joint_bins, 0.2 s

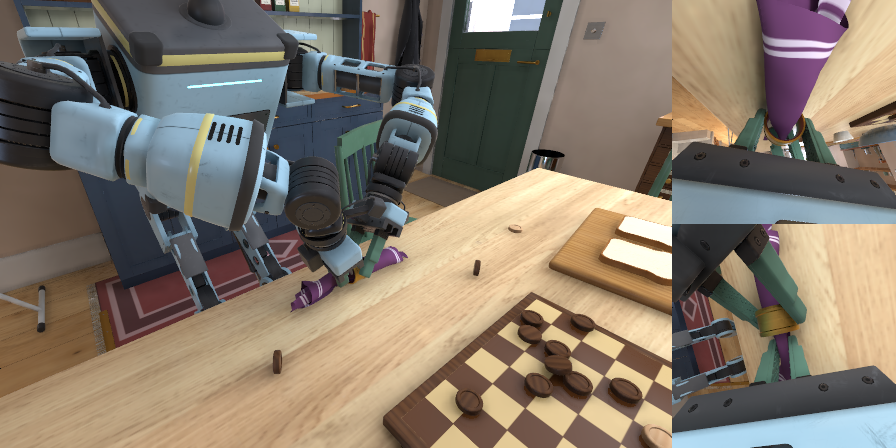R joints 122 21 -111 79 -61 59 -34, 543 -39 28, -17 38 -91, 97 -13 -23, 14. L joints 114 30 -106 94 -80 31 -50, 548 2 28, 14 -67 -73, 94 -14 30, 50. Torso joints 361. Base. Camera 882 -373 388, -63 61 -48, 70 71 -1

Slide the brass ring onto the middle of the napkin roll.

128 128 126 130 127 125 129 1 128 128 126 129 127 126 129 93 128 128 128 128
